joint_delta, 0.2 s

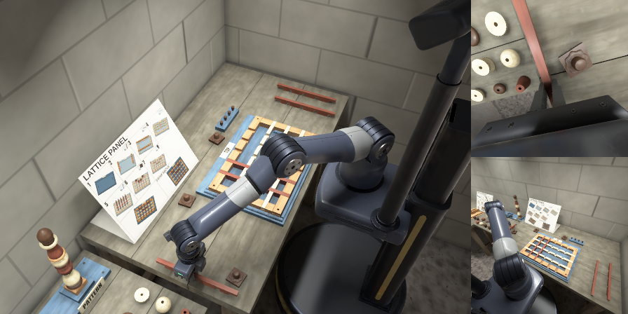R joints -56 77 35 0 68 54, 424 537 35, 0 -1 -100, 3 -100 1, 13. Torso joints 539. Base. Camera 36 1026 1227, 30 -61 -73, -90 -43 -1

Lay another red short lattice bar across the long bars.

R514421596500483486487
